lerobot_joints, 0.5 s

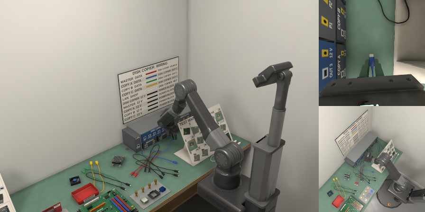R joints 0 55 81 -25 44 102, 624 -126 60, 3 -29 -96, -100 -10 0, 15. Torso joints 536. Base. Camera -664 1061 1189, 69 -57 -44, -65 -76 -4
{"j1.pos": 0.2, "j2.pos": 55.4, "j3.pos": 81.3, "j4.pos": -24.9, "j5.pos": 44.1, "j6.pos": 102.5, "grip.pos": 13, "t1.pos": 535.8, "forward.pos": 0.0, "left.pos": 0.0, "turn_left.pos": 0.0}

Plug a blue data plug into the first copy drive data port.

{"j1.pos": -0.3, "j2.pos": 53.4, "j3.pos": 84.6, "j4.pos": -24.2, "j5.pos": 34.4, "j6.pos": 74.0, "grip.pos": 0, "t1.pos": 535.8, "forward.pos": 0.1, "left.pos": 0.0, "turn_left.pos": 0.0}
